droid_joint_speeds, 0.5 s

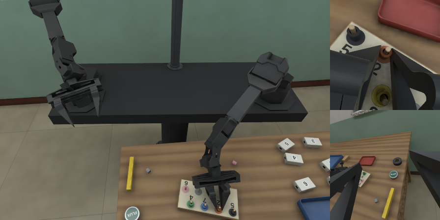R joints 26 -24 132 -45 -1 -132, 430 -285 1107, 85 43 -29, 44 -90 -6, 66. L joints 45 50 66 -50 47 -97, 578 108 831, 69 10 -72, 13 -99 -1, 14. Camera 791 -69 1525, -68 1 -73, 1 100 0

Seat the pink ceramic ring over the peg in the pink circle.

[0.00, 0.00, 0.00, 0.00, 0.00, 0.00, 0.00, 0.00, 0.01, 0.01, 0.00, -0.02, 0.02, 0.61]
